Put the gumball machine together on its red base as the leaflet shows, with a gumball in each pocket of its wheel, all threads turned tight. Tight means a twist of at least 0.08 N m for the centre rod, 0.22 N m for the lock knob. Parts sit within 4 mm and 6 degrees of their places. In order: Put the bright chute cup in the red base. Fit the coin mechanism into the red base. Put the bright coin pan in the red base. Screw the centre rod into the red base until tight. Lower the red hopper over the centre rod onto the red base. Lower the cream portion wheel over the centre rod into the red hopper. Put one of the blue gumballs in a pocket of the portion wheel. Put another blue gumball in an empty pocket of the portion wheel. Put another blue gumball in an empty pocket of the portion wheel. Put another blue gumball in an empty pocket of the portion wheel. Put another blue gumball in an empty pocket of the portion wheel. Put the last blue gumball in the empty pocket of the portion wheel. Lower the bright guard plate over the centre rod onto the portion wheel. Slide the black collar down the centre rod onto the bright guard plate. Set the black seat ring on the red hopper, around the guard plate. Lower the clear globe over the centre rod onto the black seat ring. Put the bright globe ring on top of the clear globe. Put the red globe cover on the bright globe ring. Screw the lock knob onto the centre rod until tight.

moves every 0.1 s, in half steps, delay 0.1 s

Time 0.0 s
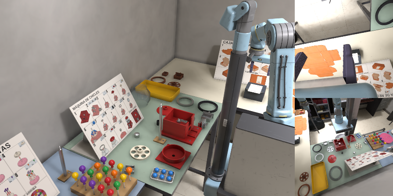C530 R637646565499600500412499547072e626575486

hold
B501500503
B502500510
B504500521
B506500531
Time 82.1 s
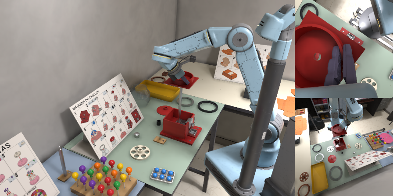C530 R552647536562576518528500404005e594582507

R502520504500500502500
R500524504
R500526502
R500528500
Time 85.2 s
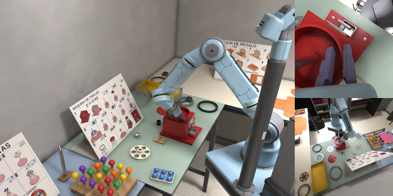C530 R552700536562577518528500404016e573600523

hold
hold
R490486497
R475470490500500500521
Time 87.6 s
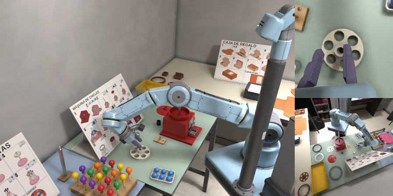C530 R495715500564577500500500400037e537644502

R500536498
R500534500
R500526502
R500516504
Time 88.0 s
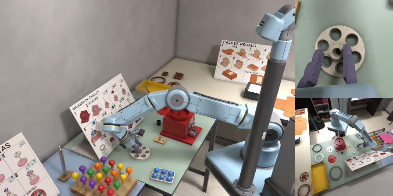C530 R495723499564576500500500400037e536648502

hold
R500502500
hold
R500502500500500500463
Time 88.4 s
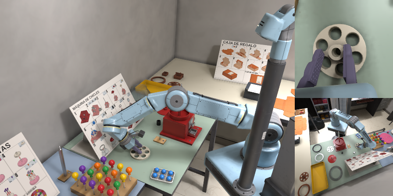C530 R495724500564577500500500400037e535649503

hold
R500500500
hold
hold
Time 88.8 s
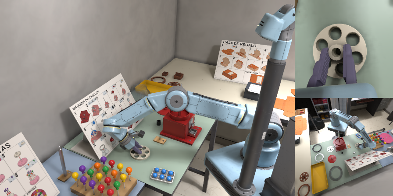C530 R495724500564577500500500400025e535649503

hold
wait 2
R500488500
R500476500
R500470500
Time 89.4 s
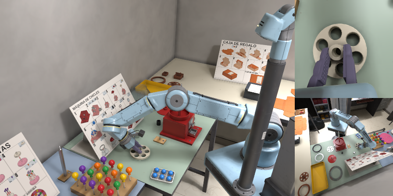C530 R495723500564577500500500400024e536649502

R500472500
R500484500
R500494500
hold
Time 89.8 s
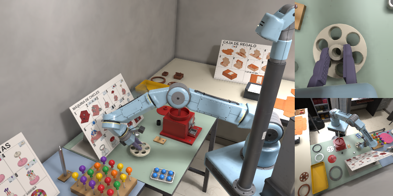C530 R496718500564577500500500400024e536645502

hold
R504480502500506500500
R507456505500514500500
R511430509500524500500
R515410513500534500500
